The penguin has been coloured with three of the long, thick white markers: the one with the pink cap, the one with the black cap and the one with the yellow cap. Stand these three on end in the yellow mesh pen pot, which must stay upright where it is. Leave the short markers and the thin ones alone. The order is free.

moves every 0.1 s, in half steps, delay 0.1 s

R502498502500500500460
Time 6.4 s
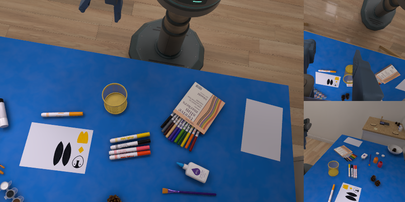C570 R493662375500600500599500486090e535526423

R506500488498506500460
R513504467494516502460
R521510441488528501460
R527514421486534501460
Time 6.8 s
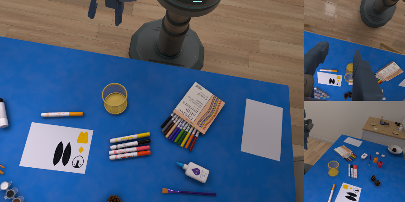C570 R494663371499600498598500479053e535527422

R530518409484536501474
R530518403484538501500
R530520405484538501500
R530520407486538501500
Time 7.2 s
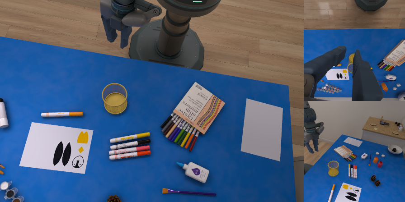C570 R500667352497599488589498454024e537531414

R530524407488538501500
R530524407488540499500
R530526407488540501500
R530528409490540502500
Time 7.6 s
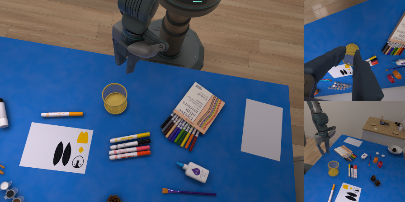C570 R506673332492598482573494432024e539537403

R530530411490540502500
R528532411490540502500
R528536413488540503500
R528540413486538505500
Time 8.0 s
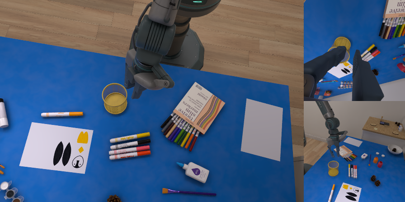C570 R511680314485597480551490415024e543547391

R526544415482536505500
R524546417480534505500
R521548429476532507500
R516544443474526507500
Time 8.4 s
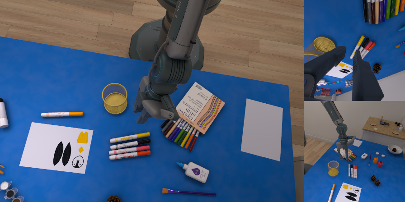C570 R516689296476594474529481406024e548559380

R512536462480518505500
R507524478488508501500
R502512490
hold
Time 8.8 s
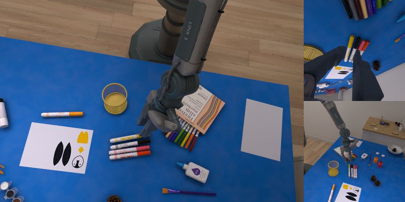C570 R518697289471589466519471406024e551568374

R500498502
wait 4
R502496504
hold
R502496504
hold
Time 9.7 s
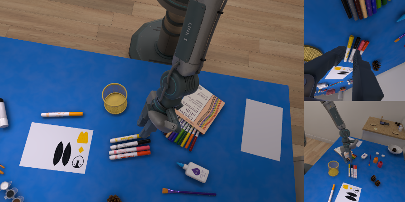C570 R518697289471589466519471406024e551568374

hold
R504518502500502500500
R504540502500504502500
R504554504
R502546502
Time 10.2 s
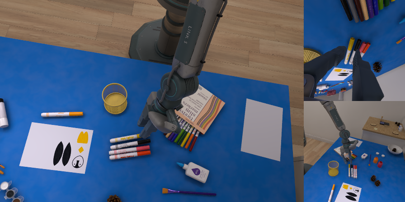C570 R519701289470589467518471406024e552571373

R500530506
R500516508
R500508510
R502510508500500500496
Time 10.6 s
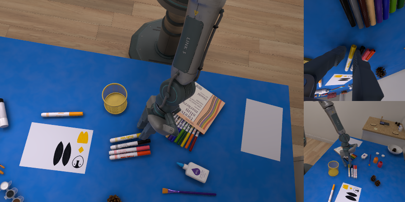C570 R519708289469589467518471406024e551576371

R500510508
hold
R502508502500500498480
hold
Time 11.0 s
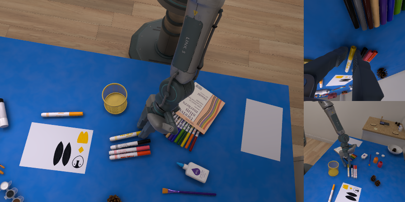C570 R518709291469589467518471406019e551577371

R500504500498500500500
hold
hold
hold
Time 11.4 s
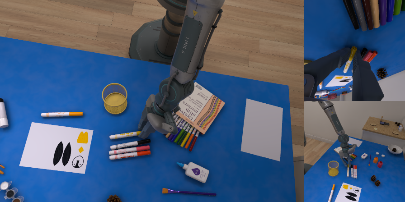C570 R519709291470589466518471406011e551577371

R500492502502500500500
R500476502502500498500
R498460502506502490500
R498450506511504482500
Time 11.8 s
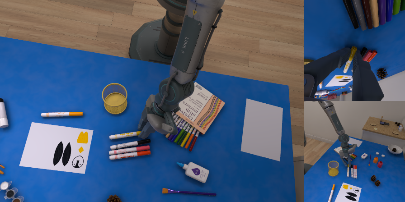C570 R519708290470590467518471406011e551576371

R498444508513506473500
R500438508513508469500
R500434508510508464500
R498432510506508462500
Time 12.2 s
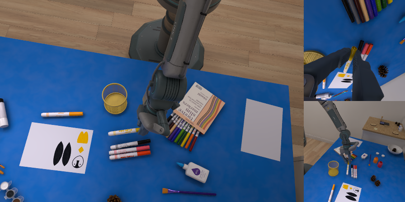C570 R518698291484596476509477403011e547570375

R495432514502510460500
R493434516500510462500
R491434516496510462500
R491434518496510462500
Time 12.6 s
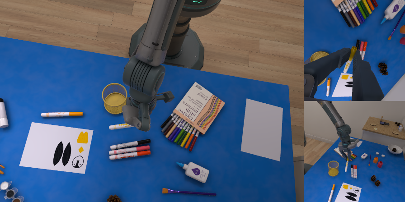C570 R517685294508597478497478402011e539564380

R489434520496510462500
R489438524496510462500
R487438525498510462500
R485440527498508462500
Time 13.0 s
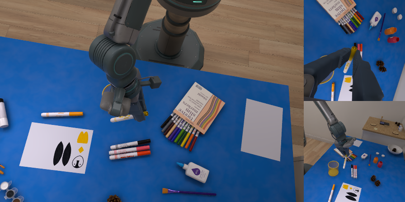C570 R514672297531591474484478404011e531561386

R483442529500508462500
R481446533500508462500
R479448535500506462500
R476452539500506462500
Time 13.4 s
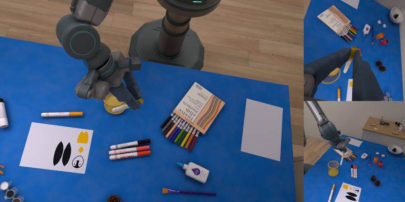C570 R510660303552580470473483405011e522560391

R474462541502506462500
R474472543502508462500
R478486537503506466500
R483496529501504474500
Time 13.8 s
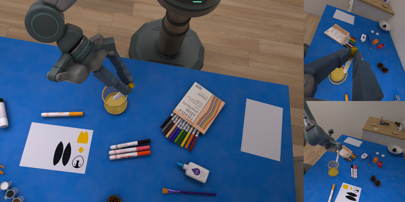C570 R505653311570564468465491407011e513564395

R491502516501502486500
R500500508
hold
R504498502500500500500
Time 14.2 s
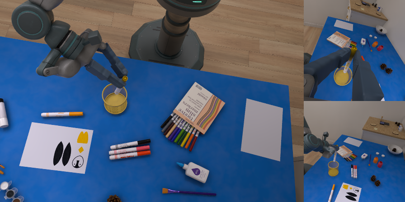C570 R502653314577555466462497408011e508568397

hold
hold
hold
R504528504
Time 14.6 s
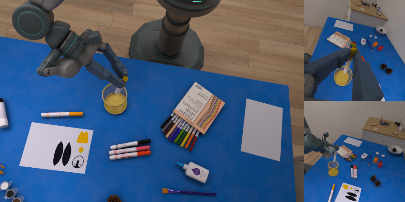C570 R502653314577554466462497408011e508568396

R504560504
R500588504
R494594504
R494590506
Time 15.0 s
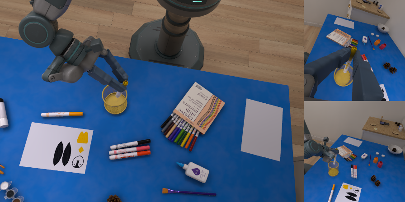C570 R502663315577554467462497408011e506575394

R494578506
R496554506
R500532504500500502512
R502512502
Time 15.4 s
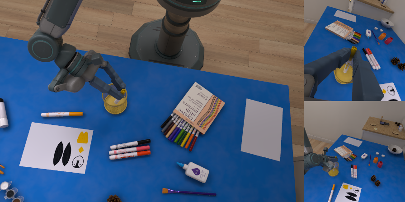C570 R501680315577554466462497408011e503586392

R502502502
hold
hold
hold
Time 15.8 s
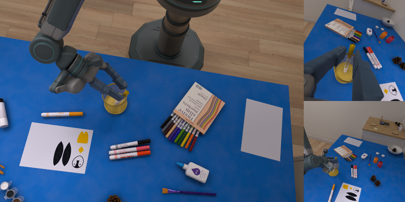C570 R500682316577555466462497408024e503588392

hold
hold
hold
R504496500
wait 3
R498484506
R492468508500500502500
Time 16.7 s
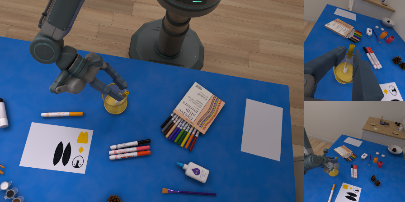C570 R501682315577555467462497408024e503587392

R486448509500498510500
R482436509499496520500
R478422507499494530500
R478416505498492538500
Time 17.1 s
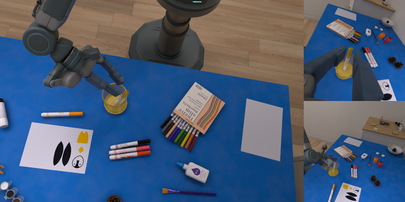C570 R497673317573560467463494407024e504579394

R484414495498492542500
R497422482498492542500
R520454461498492540500
R540490444498492540500
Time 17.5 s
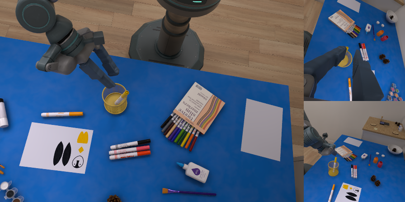C570 R494657315556577469471483406024e513560398

R553522438498492540500
R554538442498492542500
R550548448496494542500
R548554450496494542500
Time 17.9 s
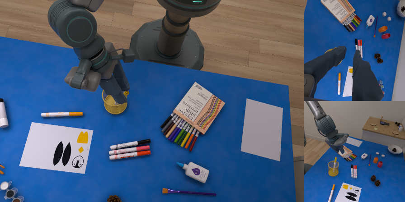C570 R503660303534590471483476404024e526555393

R544560454496494542500
R542562456498492542500
R540566460498492540500
R536570461496494540500
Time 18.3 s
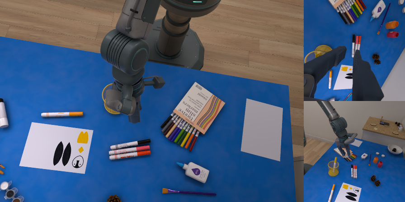C570 R511672293509595471496471404024e537557385

R531574467496494542500
R527574471496494542500
R519568477498494538500
R511558484499494534500
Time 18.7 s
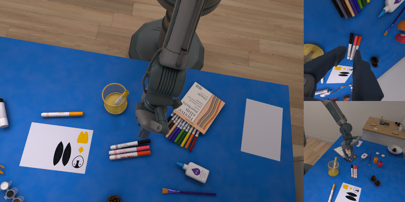C570 R518687286483594469509470405024e548565377

R504538492497496522500
R504522496
R500508500
hold
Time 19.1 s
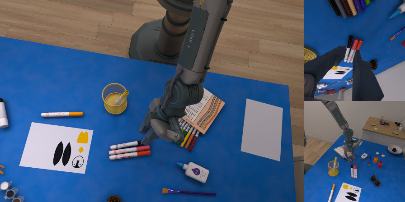C570 R520696283470589467517471406024e553572372

hold
R500498504
hold
R500500502
R498516502
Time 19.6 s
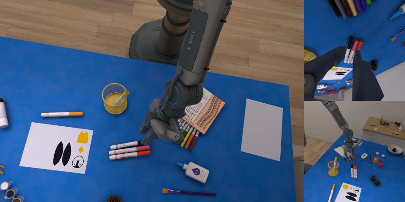C570 R520697283470589467517471406024e553572372

R496536504
R498544504
R500538504
R502526502
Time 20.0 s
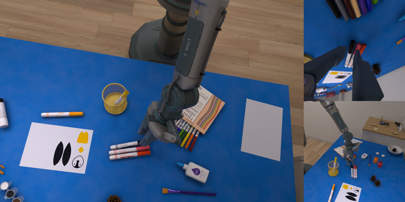C570 R519704283470589467516471406024e552577370

R502516504
R500506506
R499502512
R497500516
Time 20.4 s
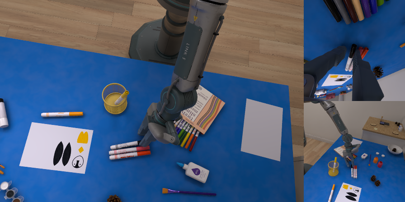C570 R519708283470589467517471406024e552580369

R499502516
R499506514
R500510510500500502496
R500508508
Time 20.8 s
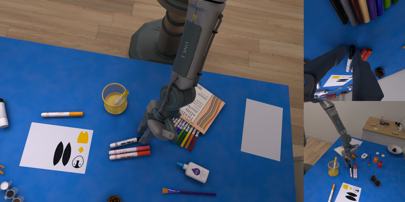C570 R519709286470589467517471406023e552579370

R500508508
hold
R500504504
R500504504500500500481
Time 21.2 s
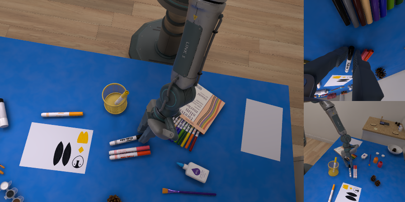C570 R519709287469589467517471406019e552579370

hold
R500504502
hold
hold
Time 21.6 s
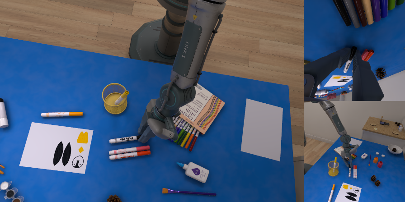C570 R519709287469589467517471406011e551579370

hold
R500488502500500498500
R500472502502500496500
R498450504506502490500
R500438506511504480500
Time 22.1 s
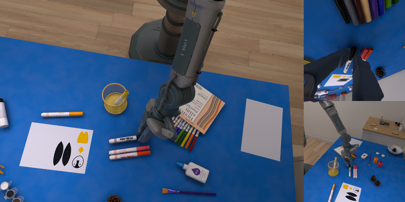C570 R518707287471590468516472405011e551578370

R500428508513506471500
R500422510514508465500
R497416512510508462500
R497416514506508460500
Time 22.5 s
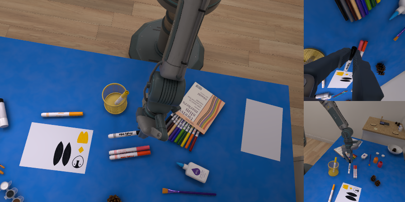C570 R518692288488597477506478403011e547570374

R495416516500508460500
R493416518498510460500
R491416522496510460500
R491418526496510460500
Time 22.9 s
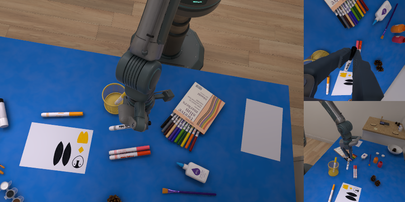C570 R517676291513596477494478403011e539563381

R489420530496508462500
R487422531496508462500
R482424535498508460500
R480428541498508460500
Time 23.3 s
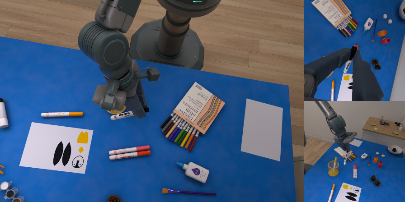C570 R514660297537589472482478404011e531557388

R478432547498508460500
R478438553500506460500
R473452559502506460500
R469470565502506460500
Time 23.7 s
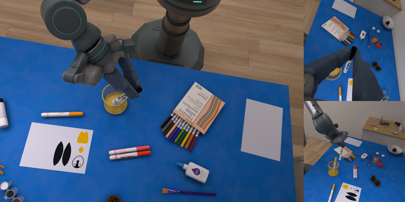C570 R509647306558575469471483406011e523555395

R469500561502506460500
R476526551502506462500
R487540533501504466500
R495536520501504474500
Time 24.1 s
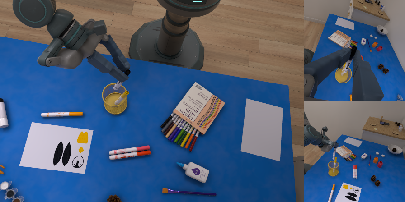C570 R503648317575557466463493407011e512561399

R502520510501502486500
hold
hold
hold
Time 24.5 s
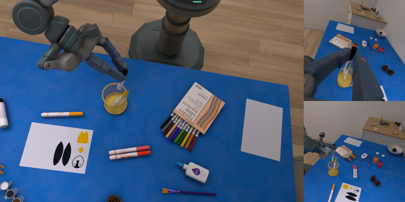C570 R502652319579550466462497408011e507567398

hold
R498528502
R494560504
R492590506
R492594508
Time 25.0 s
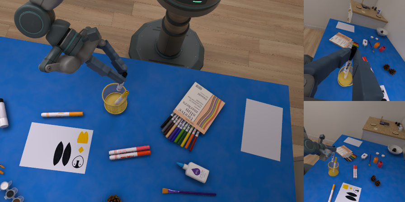C570 R502658319579550466462497407011e505571397

R494590510
R494576508
R496554506
R498532504500502500513
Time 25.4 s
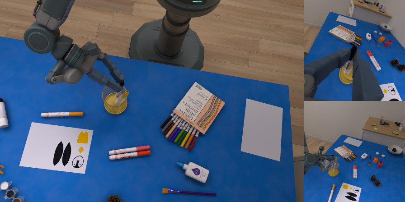C570 R500677320580550466462497407011e501584395

R500512502
R502504502
hold
hold
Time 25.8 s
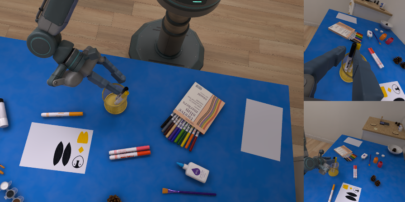C570 R499682320580550465461497408024e500588394

hold
R498484504500498502500
R494472506500498504500
R488456505499498512500
